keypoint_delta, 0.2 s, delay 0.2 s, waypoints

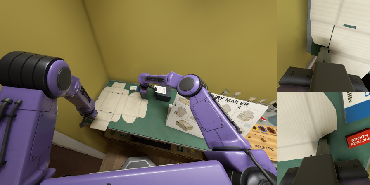R 43 644 493, 0 100 0, 21 0 98, 0. L -347 642 289, -24 97 5, 95 24 -21, 0. Base. Head -5 50. Camera 1515, 0 77 64, 100 0 0

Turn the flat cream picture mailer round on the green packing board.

R505500463500500500500500500 L502499477505502499497500500 B500500500 E501500
